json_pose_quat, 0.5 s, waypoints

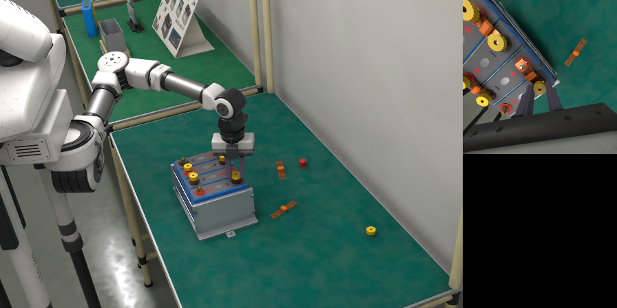R 624 163 156, -1 0 -100, 99 -14 -1, 23. Base. Camera 643 -1204 1160, -2 82 -57, 100 -4 -8
{"arm": {"position": [0.624, 0.163, 0.156], "rotation": [0.002, -0.755, -0.655, 0.005], "gripper": 0.023}, "base": [0.000, 0.000, 0.000]}

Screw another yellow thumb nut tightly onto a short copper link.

{"arm": {"position": [0.624, 0.162, 0.156], "rotation": [-0.003, -0.986, -0.166, 0.003], "gripper": 0.013}}
